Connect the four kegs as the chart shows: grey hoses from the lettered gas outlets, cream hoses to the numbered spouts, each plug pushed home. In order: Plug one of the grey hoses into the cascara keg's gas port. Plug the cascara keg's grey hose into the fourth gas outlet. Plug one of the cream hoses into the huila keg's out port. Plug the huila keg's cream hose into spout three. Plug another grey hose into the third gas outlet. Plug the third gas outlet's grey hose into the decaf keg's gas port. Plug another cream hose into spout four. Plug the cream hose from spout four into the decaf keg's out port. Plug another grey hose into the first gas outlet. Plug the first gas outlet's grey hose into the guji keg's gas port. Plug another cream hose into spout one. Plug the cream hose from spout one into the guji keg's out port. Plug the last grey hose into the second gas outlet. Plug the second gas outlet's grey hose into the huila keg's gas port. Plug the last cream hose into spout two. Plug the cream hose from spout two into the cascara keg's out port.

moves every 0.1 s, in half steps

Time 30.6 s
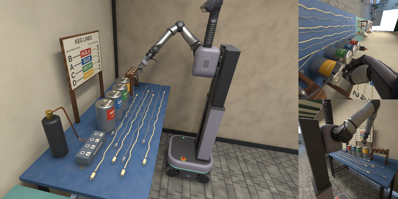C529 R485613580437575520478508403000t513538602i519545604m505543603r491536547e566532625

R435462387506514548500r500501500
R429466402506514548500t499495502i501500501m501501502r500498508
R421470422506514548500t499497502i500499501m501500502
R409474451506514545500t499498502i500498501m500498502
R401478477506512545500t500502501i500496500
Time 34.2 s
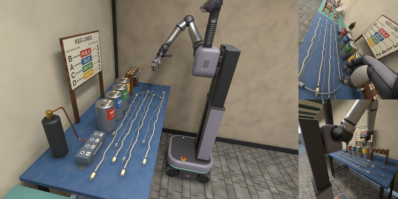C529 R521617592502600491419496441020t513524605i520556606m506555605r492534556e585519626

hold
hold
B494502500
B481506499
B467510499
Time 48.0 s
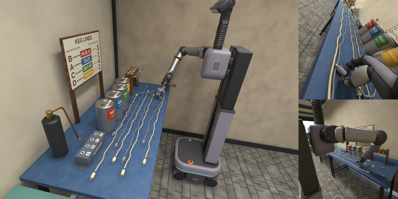C529 R535681584494600501429496430020t512524604i520556606m505556605r492534555e587585641

hold
R500492497m500499500
R500478497i500499500
R501456498
R501432498e505444509
R501432498
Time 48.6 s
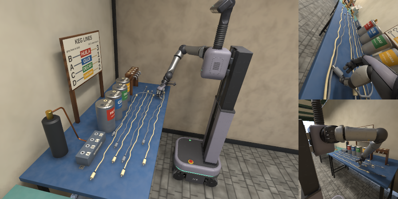C529 R535676584494600500429496430019t512523604i520555606m505555605r492534555e587580641

R501450498
R501474498
hold
hold
hold
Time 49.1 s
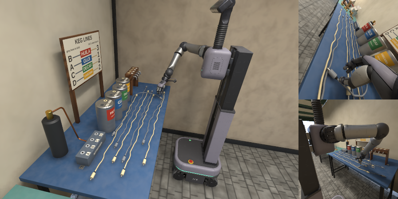C529 R535669584494600500429496430019t512523604i520555606m505555605r492534555e588575642

hold
R500510497502502501500
R500524497502504501500
R500542497502508501500
R498552496502510501500
R500550497
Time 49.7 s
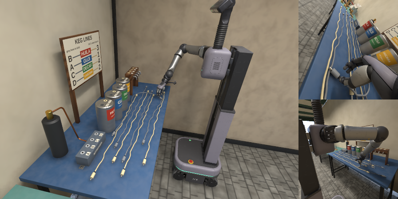C529 R535674584494600501427496432019t512523604i520555606m505555605r492534555e588581642

R500544497500506500500
R500534497
R501528496
R500522497
R501516498
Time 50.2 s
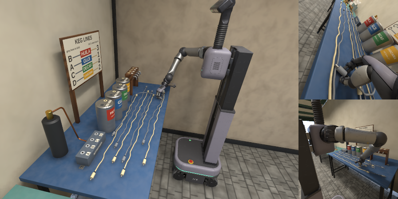C529 R534682584494600501425496434019t512523604i520555606m505555605r492534555e588587641

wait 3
Rt501500500
hold
hold
R501498498
R501490498
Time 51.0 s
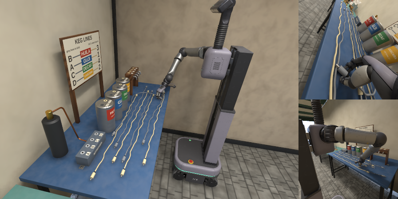C529 R535682584494600502425497434019t512524604i520555606m505555605r492534555e588588641

Rt502500501
Rt501500501
R501494498
Rt499500500
Rt499506499i500495500m500496500
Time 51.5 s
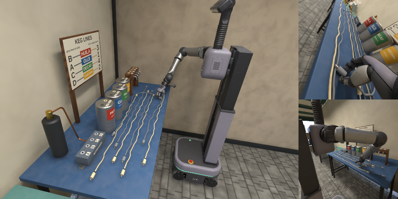C529 R535681584494600501425496434019t513524605i520555606m505555605r492534555e588587641

Rt499507499i500494500m500495500
Ri500494500m500495500
Rt501500500i500499499m500495500
Rt501499500m500495500
Rm500495500
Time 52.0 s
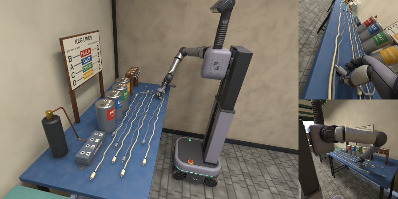C529 R535681584494600501425496434012t513525605i521551605m505547606r492534555e588587641

Rm500495500
Rt500505499i499499500m500499499
Rt501512497i499496499m500497498r500500499
Rt501517494i499494498m500495496r500500497
Rt501517494i499492498m499492496
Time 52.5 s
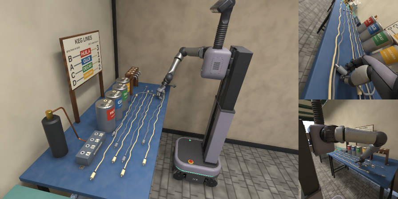C529 R535681584494600501425496434008t513528604i520551605m506546605r492534553e588587641

hold
Rr500500498
Rr500500498
Rt501514496i499494498m500494497r500500498
Rt501511497i499495498m500495498r500500498
